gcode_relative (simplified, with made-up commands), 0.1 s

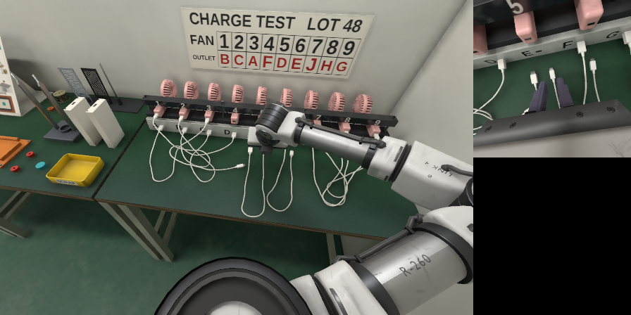R 729 -114 839, 49 -7 -87, -15 -99 -1, 21. Base. Camera 248 -3 1338, 66 -2 -75, -4 -100 0

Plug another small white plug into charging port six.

G91 G1 X-0.1 Y0.3 Z-0.3
